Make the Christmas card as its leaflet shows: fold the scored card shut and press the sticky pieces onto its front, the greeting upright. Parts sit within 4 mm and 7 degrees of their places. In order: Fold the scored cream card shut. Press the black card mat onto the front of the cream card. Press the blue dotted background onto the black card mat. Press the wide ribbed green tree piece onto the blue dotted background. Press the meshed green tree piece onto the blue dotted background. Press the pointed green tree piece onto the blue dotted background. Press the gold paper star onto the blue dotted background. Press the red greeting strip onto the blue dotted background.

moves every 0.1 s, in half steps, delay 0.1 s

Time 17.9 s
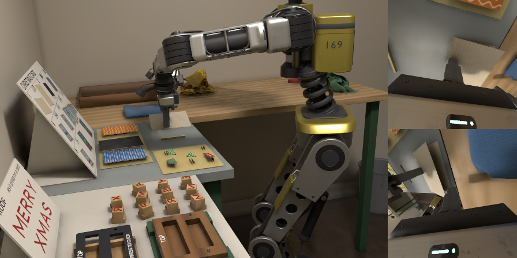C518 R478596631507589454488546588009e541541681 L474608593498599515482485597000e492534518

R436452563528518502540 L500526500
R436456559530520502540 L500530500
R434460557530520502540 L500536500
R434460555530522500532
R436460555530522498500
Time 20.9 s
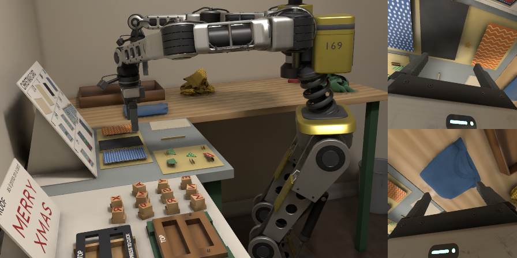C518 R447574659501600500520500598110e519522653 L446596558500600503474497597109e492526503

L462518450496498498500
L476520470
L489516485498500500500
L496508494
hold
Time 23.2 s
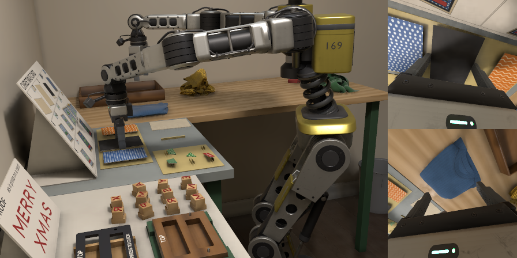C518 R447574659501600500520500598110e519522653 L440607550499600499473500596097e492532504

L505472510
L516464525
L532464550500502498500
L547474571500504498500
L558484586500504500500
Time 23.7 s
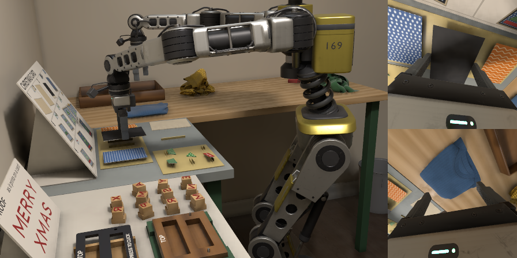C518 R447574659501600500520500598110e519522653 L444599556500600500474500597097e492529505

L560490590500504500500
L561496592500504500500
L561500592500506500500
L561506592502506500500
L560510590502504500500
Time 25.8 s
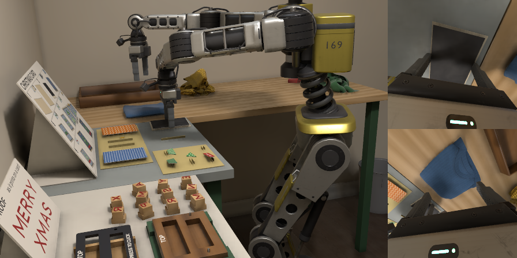C518 R447574659501600500520500598110e519522653 L476608604500600500482500598098e495534537

hold
hold
L500498500
L500488500
L500480500500500500460
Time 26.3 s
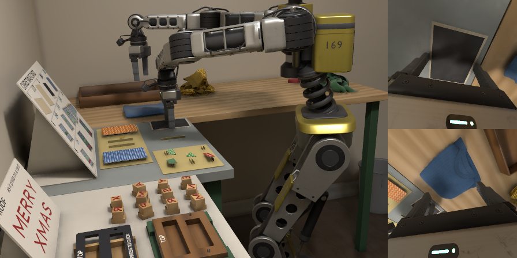C518 R447574659501600500520500598110e519522653 L476608604500600500482500598107e495534537

L498488500500500500460
L498502500500500500460
L500506500500500500460
L500502500500500500460
L500500500500500500468
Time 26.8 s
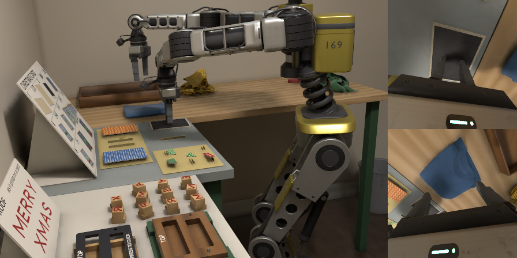C518 R447574659501600500520500598110e519522653 L476606604500600500482499598023e494533537

hold
hold
hold
L502508500
L502516500498500498500
L500518500
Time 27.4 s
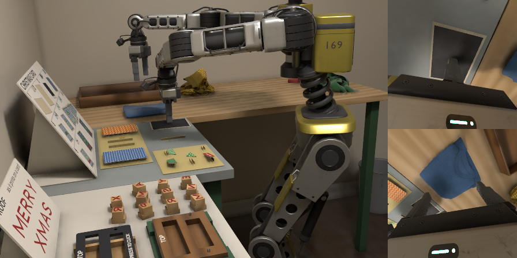C518 R447574659501600500520500598110e519522653 L476608604500600500482500598000e495534537

L500512502
L500512500
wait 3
L500498500
L498482496
L493466482
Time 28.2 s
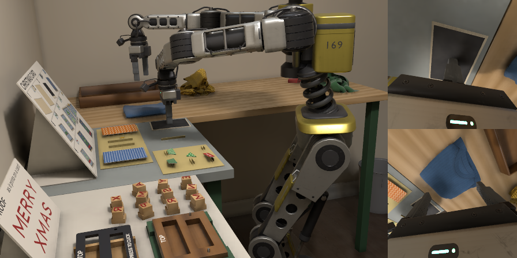C518 R447575659501600500520500598110e519522653 L476608604501600499482501598000e495533537

L485456461500500500540
L477462433500500500540
L470468414500498500540
L465476404500498500540
L465482402500498500540
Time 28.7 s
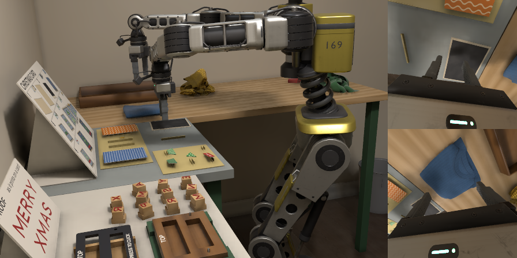C518 R447574659501600500520500598110e519522653 L470598588500600500481500598063e491526519

L465488402500498500522
L465490400
L465494400498498498500
L463496400
L463498400500498500500
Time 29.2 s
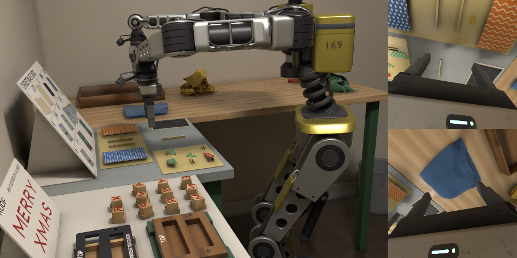C518 R447574659501600500520500598110e519522653 L461595562500600500480500598100e493525497

L465500400
L465502400500498500500
L465506400498496500500e521498450
L468510408e517500461
L470512420e516502469
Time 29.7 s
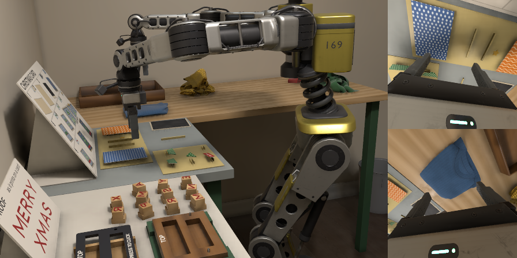C518 R447574659501600500520500598110e519522653 L451596535500600500477500597100e499525482

L478516441
L487518463500498500500
L495514482
hold
hold
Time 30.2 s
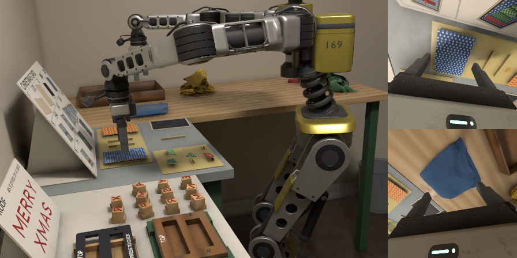C518 R447574659501600500520500598110e519522653 L447600523500600500477500597100e501526479

hold
hold
L502518500
L502534500
L502534500
L500522500
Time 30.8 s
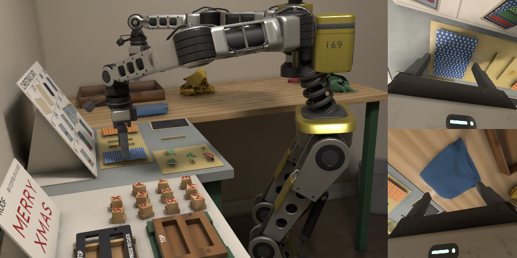C518 R447574659501600500520500598110e519522653 L447605523500600500477501597100e500528480

L500512500
L500506500
hold
hold
L500500502500500500482
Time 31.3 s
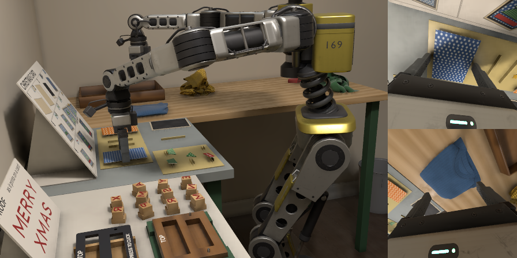C518 R447574659501600500520500598110e519522653 L447606523500600500477500597100e500529480

hold
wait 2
L502498500500500500493
L502488500500500500504
L500478502
L505470520
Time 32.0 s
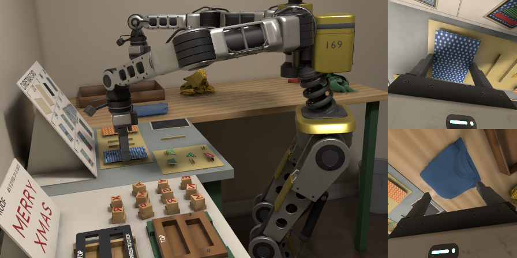C518 R447574659501600500520500598110e519522653 L447605523500600500477500597087e500529480

L515468541
L525470566500502500500
L530478586
L533486598500502500500
L535490600e476490554
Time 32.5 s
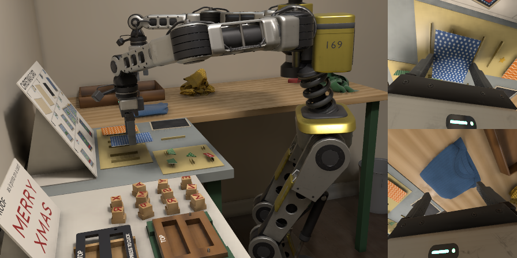C518 R447574659501600500520500598110e519522653 L453598539500600500477500597087e497526487

L537494600502504500500
L537496600
L535500600500502500500
L535502600500502500500
L535504602
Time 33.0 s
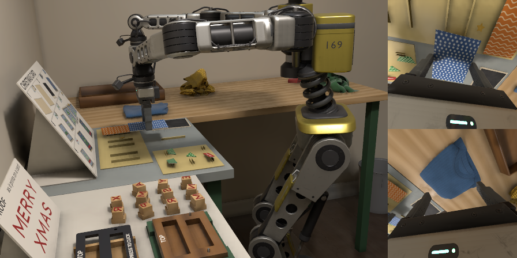C518 R447574659501600500520500598110e519522653 L462596564500600500480500598087e492525501

L535504600500502500500
L535508600500502500500
L535512598502502500500
L532516590502502500500
L530518580500502500500
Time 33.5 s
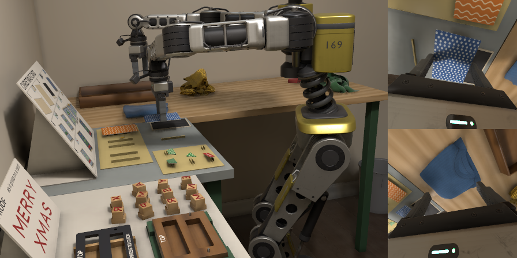C518 R447574659501600500520500598110e519522653 L472599593500600500481500598087e492529528

L520520559
L512522535
L505514514
hold
hold
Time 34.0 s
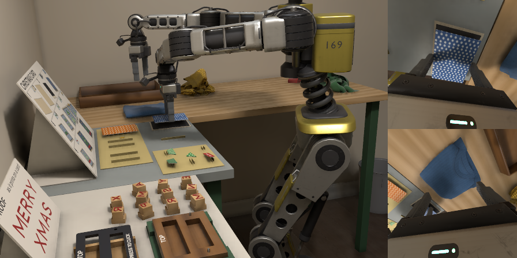C518 R447574659501600500520500598110e519522653 L476603605500600499482501598087e494532537

L496512500
L494524500502502502500
L496522500
L498514500
L500508500
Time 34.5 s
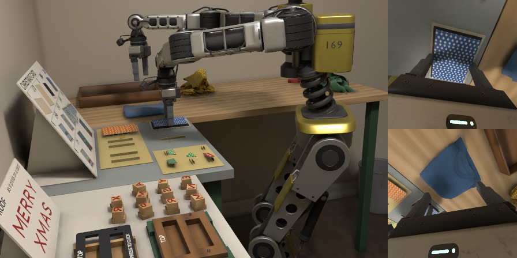C518 R447574659501600500520500598110e519522653 L475607605500600501483499599087e495534537

L500504500500500500514
L500500500500498500510
L500500500
hold
L500498500
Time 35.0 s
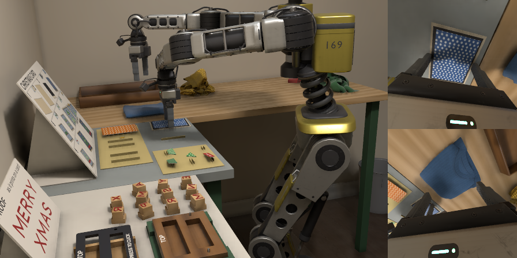C518 R447574659501600500520500598110e519522653 L475608605500600500482499598097e495534537

L500490500
L500482500500500500460
L500488500500500500460
L502500500500500500460
L502504500500500500460
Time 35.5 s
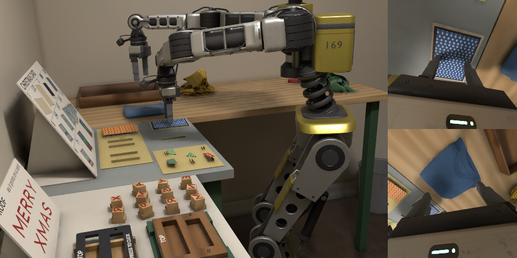C518 R447574659501600500520500598110e519522653 L476605605499600501482499598043e494533537

L500502500500500500471
hold
hold
L500508500498502498500
L500516498
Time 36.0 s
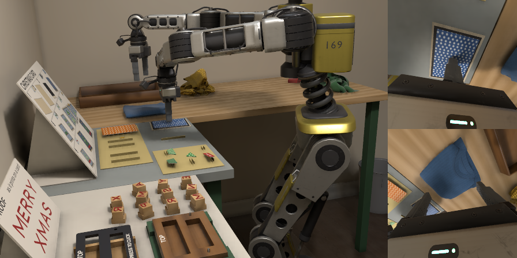C518 R447574659501600500520500598110e519522653 L476606605500600501482499598000e494533537

L500516500
L500512500
L500512500
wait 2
L500498500
L500482496500498500500
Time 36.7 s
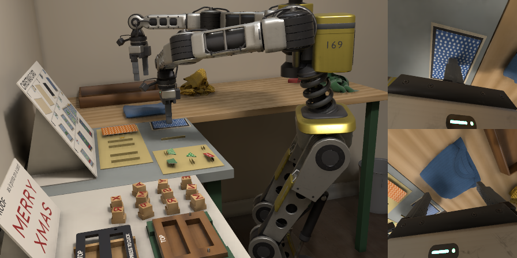C518 R447575659501600500520500598110e519522653 L476608604500600500483500599000e495534538

L501466480500492500500
L501458460500484502534
L502466440500476504500e483462435
L503474430498468504500
L503482426498464502500
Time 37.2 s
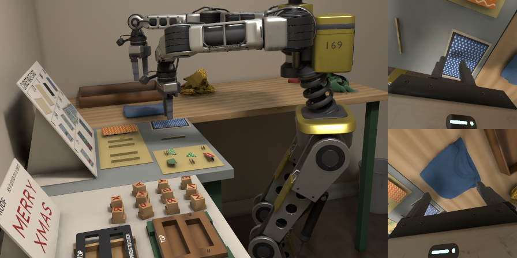C518 R447575659501600500520500598110e519522653 L476600595498600500469500595034e492528528

L503486426498464502500
L503490426496464504500
L503492428496464504500
L503494430496464502500
L503494428496464502500
